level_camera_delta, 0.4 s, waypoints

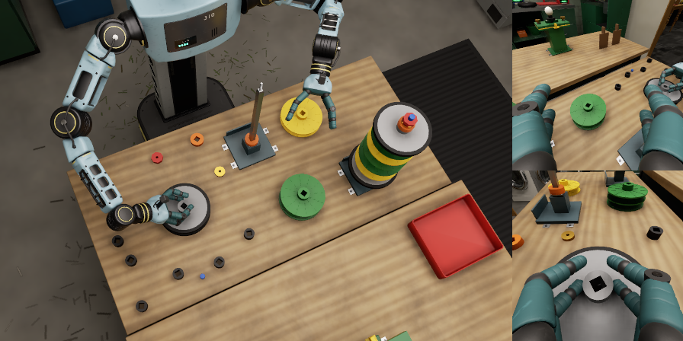R -101 1518 470, 79 50 36, 42 0 -91, 23, tips 19 -21 130, 19 19 129, -19 26 131, -19 -26 131. L 269 1295 669, -15 40 -90, -99 0 16, 112, tips 19 66 131, 19 -66 131, -19 -66 131, -19 66 131. Base. Camera 1589, 8 93 36, 100 -8 0

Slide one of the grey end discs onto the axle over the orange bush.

R510441510500500499497t500501500i500498499m500491498r500509498 L500500500499501499500i500500500m500500500r500500500 B500500500
